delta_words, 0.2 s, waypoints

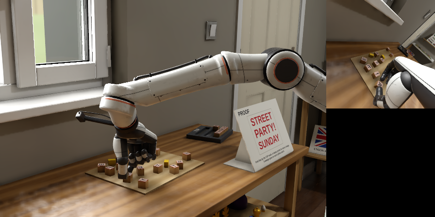R -98 444 1081, 0 100 0, 23 0 97, 9, tips 25 45 155, 25 88 157, 9 62 105, -14 57 94, -30 56 85. Base. Camera 1218, 0 21 98, 100 -1 0

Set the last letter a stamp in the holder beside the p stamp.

R left 1 down 2 tipaway 0 close 1t500500500i500500500m500500500r500500500l500500500 B500500500
